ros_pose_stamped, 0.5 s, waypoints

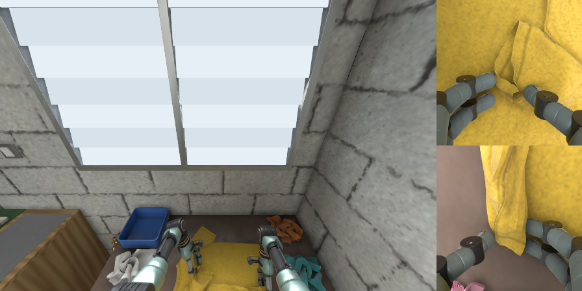R 409 -203 32, -50 5 -86, 87 1 -50, 28, tips 0 -23 146, 12 22 147, -12 22 147. L 494 104 34, -24 -36 -90, -97 4 24, 28, tips 0 23 146, 12 -22 147, -12 -22 147. Base. Head 0 28. Camera 146 0 880, 88 0 -47, 0 -100 0
right_pose: {position: {x: 0.4090, y: -0.2028, z: 0.0317}, orientation: {x: -0.683, y: -0.683, z: 0.166, w: 0.200}}
right_gripper: {position: 0.0277}
right_thumb: {thumb_x: 0.0000, thumb_y: -0.0231, thumb_z: 0.1459}
right_index: {index_x: 0.0115, index_y: 0.0218, index_z: 0.1469}
right_middle: {middle_x: -0.0115, middle_y: 0.0216, middle_z: 0.1469}
left_pose: {position: {x: 0.4944, y: 0.1042, z: 0.0337}, orientation: {x: 0.691, y: -0.689, z: 0.045, w: 0.216}}
left_gripper: {position: 0.0275}
left_thumb: {thumb_x: 0.0000, thumb_y: 0.0230, thumb_z: 0.1457}
left_index: {index_x: 0.0115, index_y: -0.0216, index_z: 0.1467}
left_middle: {middle_x: -0.0115, middle_y: -0.0217, middle_z: 0.1468}
base: {forward: 0.0000, left: 0.0000, turn_left: 0.000}
head: {pan: 0.001, tilt: 0.487}

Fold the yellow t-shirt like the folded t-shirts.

right_pose: {position: {x: 0.4464, y: -0.2031, z: 0.0380}, orientation: {x: -0.684, y: -0.685, z: 0.158, w: 0.193}}
right_gripper: {position: 0.0347}
right_thumb: {thumb_x: 0.0000, thumb_y: -0.0267, thumb_z: 0.1458}
right_index: {index_x: 0.0115, index_y: 0.0255, index_z: 0.1469}
right_middle: {middle_x: -0.0115, middle_y: 0.0252, middle_z: 0.1469}
left_pose: {position: {x: 0.5267, y: 0.1036, z: 0.0393}, orientation: {x: 0.691, y: -0.690, z: 0.047, w: 0.209}}
left_gripper: {position: 0.0345}
left_thumb: {thumb_x: 0.0000, thumb_y: 0.0265, thumb_z: 0.1456}
left_index: {index_x: 0.0115, index_y: -0.0252, index_z: 0.1467}
left_middle: {middle_x: -0.0115, middle_y: -0.0254, middle_z: 0.1468}
base: {forward: 0.0001, left: -0.0001, turn_left: 0.000}
head: {pan: 0.001, tilt: 0.490}
